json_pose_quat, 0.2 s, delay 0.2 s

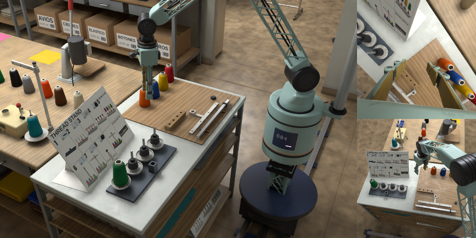R 485 -641 205, 4 -2 -100, -73 -69 -2, 78. Camera 1783 256 1155, -71 -40 -58, -48 88 0
{"arm": {"position": [0.485, -0.641, 0.205], "rotation": [0.002, 0.918, -0.396, 0.024], "gripper": 0.078}}

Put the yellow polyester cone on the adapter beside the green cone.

{"arm": {"position": [0.388, -0.674, 0.204], "rotation": [0.004, 0.903, -0.429, 0.011]}}
